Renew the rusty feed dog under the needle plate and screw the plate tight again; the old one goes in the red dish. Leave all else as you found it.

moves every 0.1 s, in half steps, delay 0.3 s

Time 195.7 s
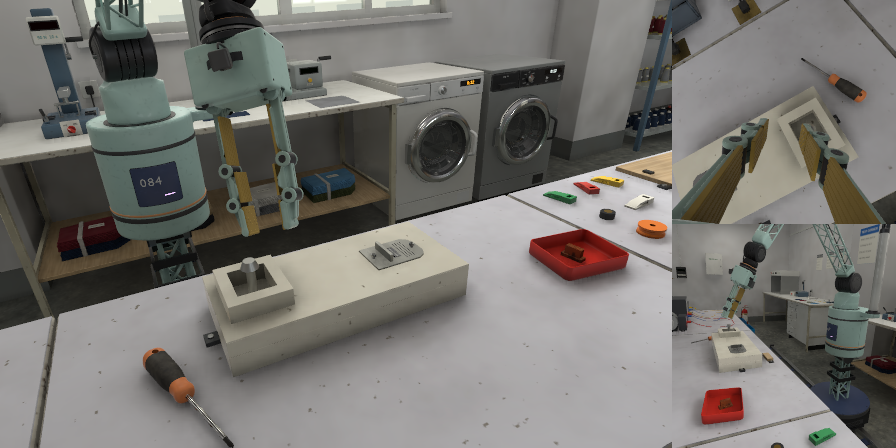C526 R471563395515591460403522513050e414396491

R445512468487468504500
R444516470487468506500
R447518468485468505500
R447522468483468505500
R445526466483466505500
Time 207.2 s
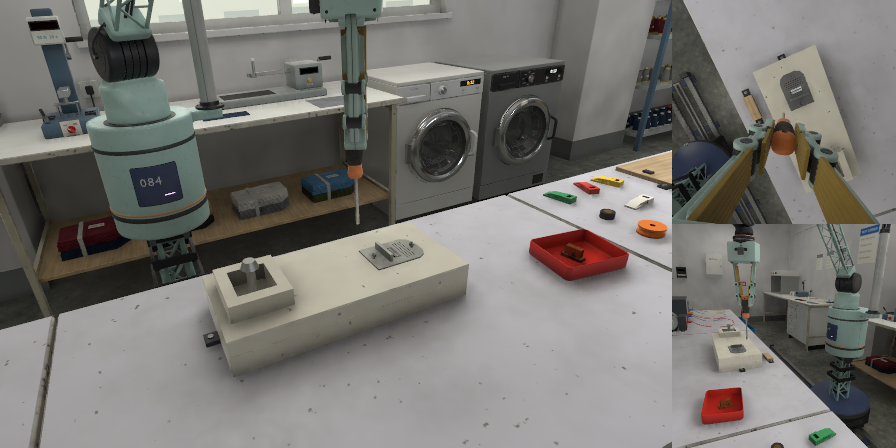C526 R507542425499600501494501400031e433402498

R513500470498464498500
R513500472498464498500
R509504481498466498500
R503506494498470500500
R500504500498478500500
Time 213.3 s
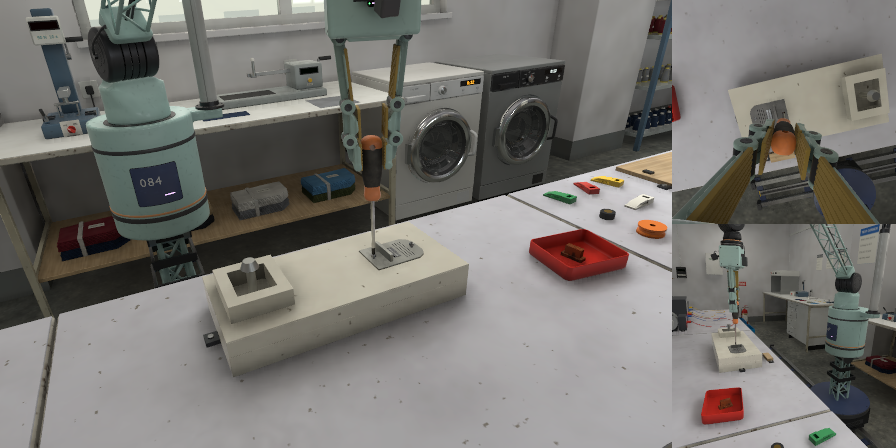C526 R512547415500600500400500500031e438410490

R500504500500584500500
R500504500500584500500
R500504500500584500500
R500504500500584500500
R500504500500584500500
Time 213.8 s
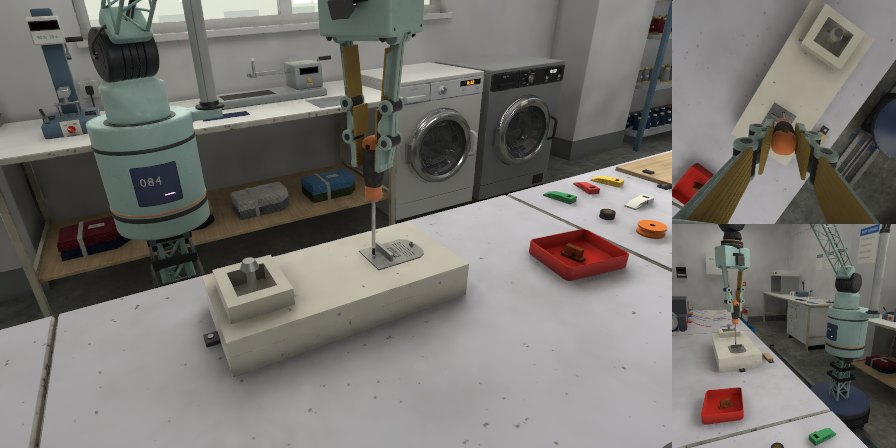C526 R512547415500600500429500570031e438410490

R500504500500584500500
R500504500500584500500
R502504500500584500500
R502504500500584500500
R500504500500574500500
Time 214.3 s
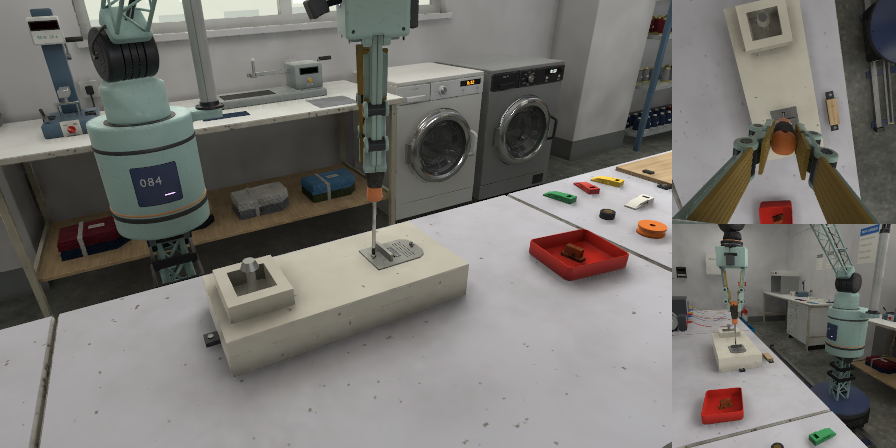C526 R512547415500600500498500600031e438410490

R500504500500542500500
hold
R500504500500502500500
hold
hold
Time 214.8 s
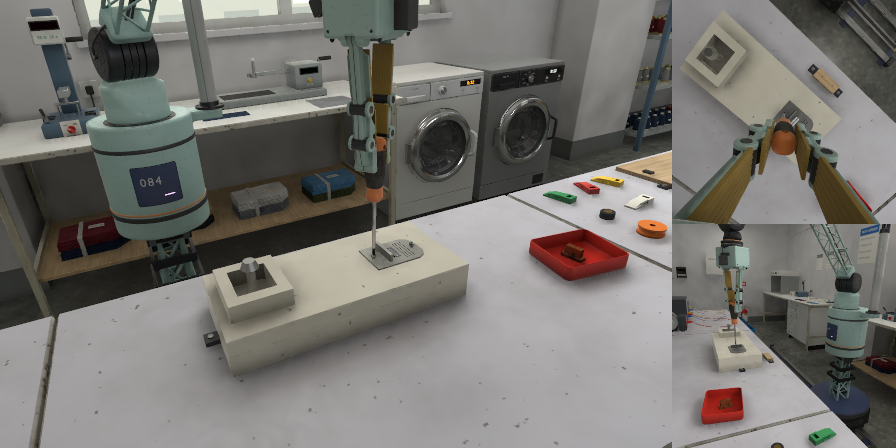C526 R512547415500600500552500585031e438410490

R500500498500484500500
R500496498500466500500
R500494500500444500500
R500496500500428500500
R500498500500422500500
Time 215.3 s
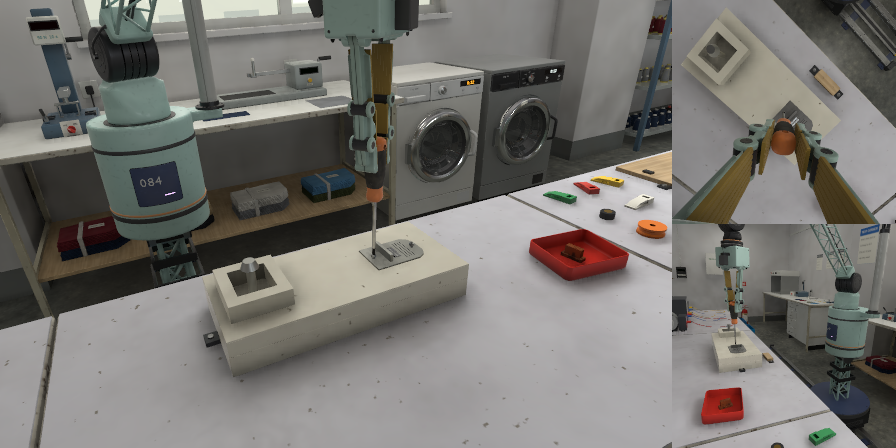C526 R512547415500600500546500589031e438410490

R500500500500420500500
R500500500500420500500
R500500500500420500500
R498500500500420500500
R498500500500418500500
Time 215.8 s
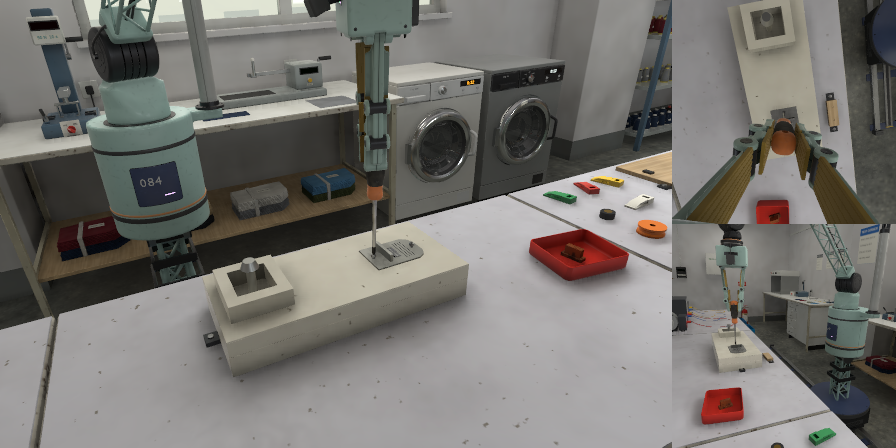C526 R512547415500600500487500599031e438410491

R500500500500418500500
R500498500500420500500
R500498500500420500500
R500500500500418500500
R500500500500418500500
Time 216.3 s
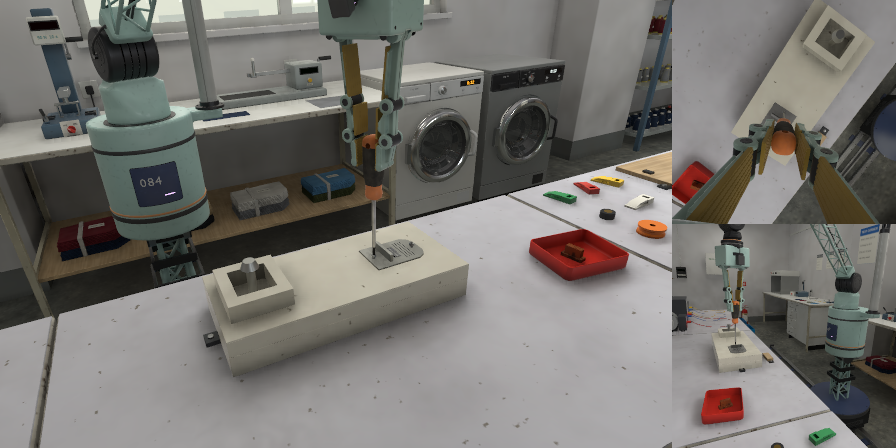C526 R512547415500600500418500557031e438410491

R500500500500420500500
R498498500500420500500
R500500498500420500500
R500500498500420500500
R500500500500418500500
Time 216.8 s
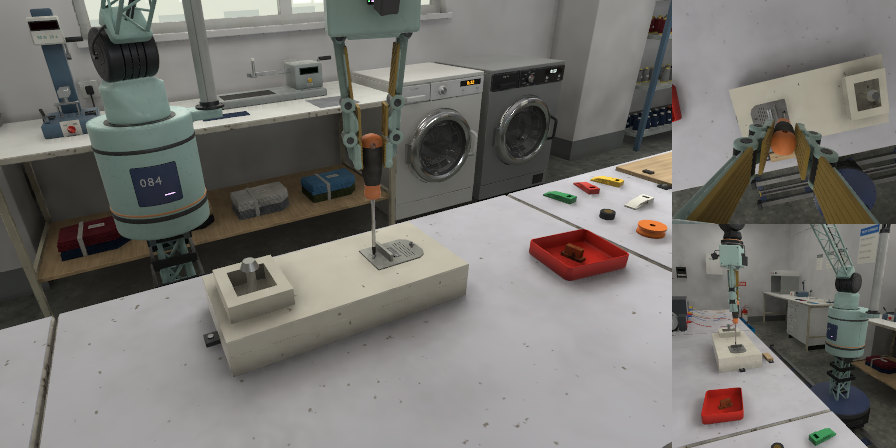C526 R512547415500600500401500485031e437410491

R500500500500418500500
R500500500500420500500
R500500498500420500500
R500498500500418500500
R500498500500418500500
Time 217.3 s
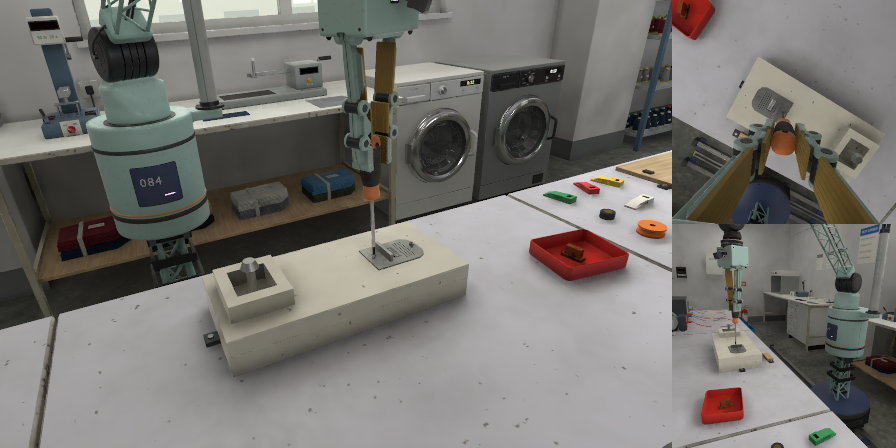C526 R512547415500600500439500421031e437410490

R500500500500420500500
R500500500500420500500
R502500500500418500500
R502502500500418500500
R500504500500420500500
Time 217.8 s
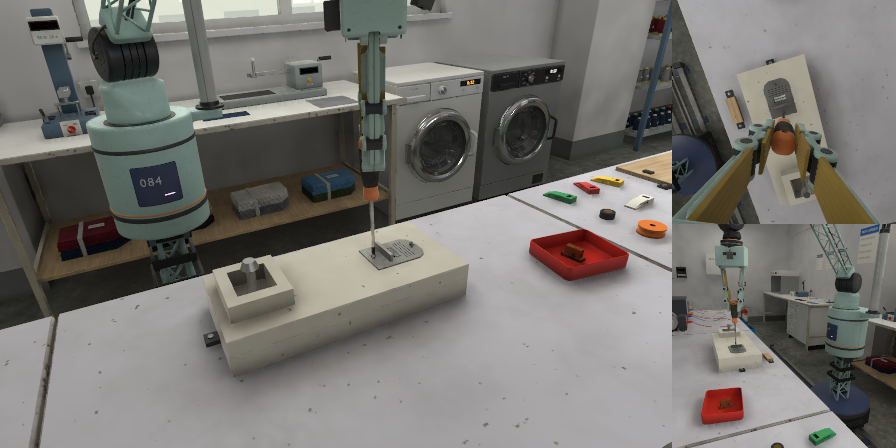C526 R512547414500600500510500400031e438410490

R500504500500420500500
R500504500500420500500
R500504500500418500500
R500504500500436500500
R500502500500470500500
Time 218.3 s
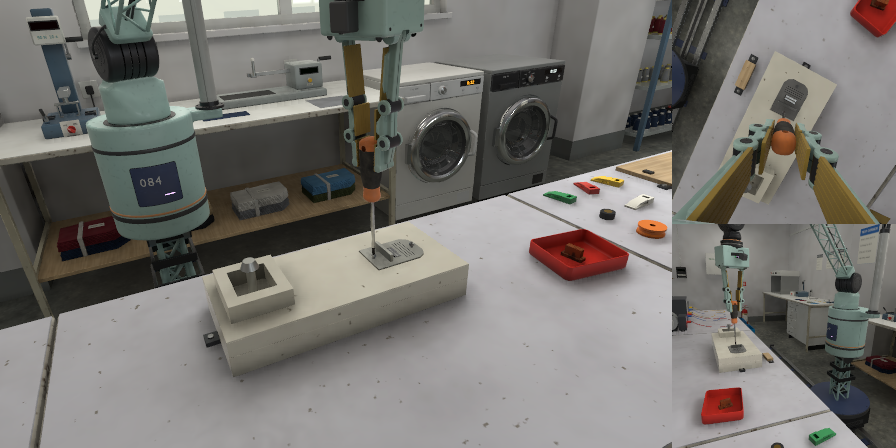C526 R512547415500600500575500434031e438410490

hold
R500502500500500500500
hold
hold
R500502500500536500500
